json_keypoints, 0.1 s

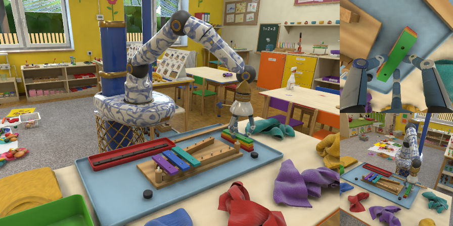R 564 154 48, 0 -1 -100, 12 99 -1, 37, tips 0 -29 147, 20 13 147, -22 14 147. Base. Camera 1041 -670 466, -70 63 -34, 67 74 1
{"arm": {"points": [564.4, 155.0, 167.9, 560.6, 125.4, 48.2, 567.5, 182.0, 47.6], "thumb": [0.0, -29.4, 147.0], "index": [20.3, 12.6, 147.2], "middle": [-22.5, 13.7, 146.7]}, "base": [0.0, 0.0, 0.000]}

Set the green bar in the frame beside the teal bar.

{"arm": {"points": [564.5, 155.0, 168.4, 561.2, 130.6, 48.6, 566.9, 176.9, 48.1], "thumb": [0.0, -21.9, 145.0], "index": [17.0, 9.7, 145.2], "middle": [-17.0, 10.2, 144.7]}, "base": [-0.1, -0.1, 0.000]}
